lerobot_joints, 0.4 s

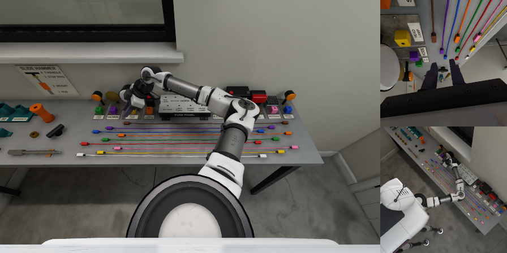R joints 33 77 -89 97 -73 62 -49, 703 291 911, -18 65 -74, -96 -27 0, 26. Torso joints 669. Base. Head 0 55. Camera 242 0 1449, 57 0 -82, 0 -100 0
{"j1.pos": 33.1, "j2.pos": 76.6, "j3.pos": -88.7, "j4.pos": 97.3, "j5.pos": -72.7, "j6.pos": 62.3, "j7.pos": -49.0, "grip.pos": 24, "t1.pos": 668.5, "forward.pos": 0.0, "left.pos": 0.0, "turn_left.pos": 0.0, "pan.pos": 0.0, "tilt.pos": 54.9}

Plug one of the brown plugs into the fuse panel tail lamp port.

{"j1.pos": 44.6, "j2.pos": 64.8, "j3.pos": -95.1, "j4.pos": 102.0, "j5.pos": -79.9, "j6.pos": 47.0, "j7.pos": -46.7, "grip.pos": 21, "t1.pos": 668.7, "forward.pos": 0.0, "left.pos": -0.2, "turn_left.pos": 0.0, "pan.pos": -0.1, "tilt.pos": 54.9}
